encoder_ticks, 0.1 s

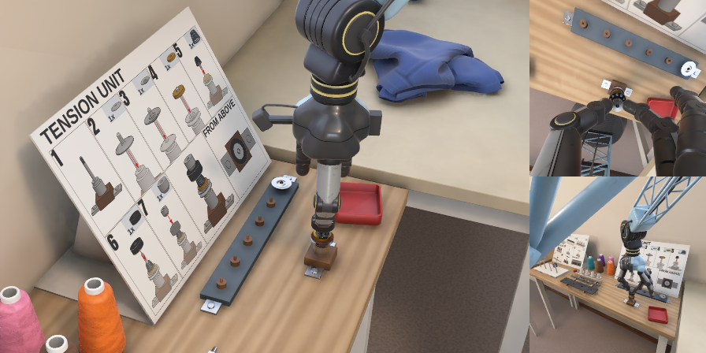R joints 56 52 62 119 117 -51 -54, 616 -81 104, 1 0 -100, 16 -99 0, 15, tips 0 -21 175, 30 95 176, 0 18 178, -30 95 176. Torso joints 480. Camera 532 808 778, 15 -80 -58, -98 -20 2
2682,2639,2757,3407,3376,1463,1430,15,0,-21,175,30,95,176,0,18,178,-30,95,176,480

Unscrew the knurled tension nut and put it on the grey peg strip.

2659,2636,2742,3371,3404,1458,1515,1,0,-14,173,30,95,177,0,8,175,-30,94,177,480
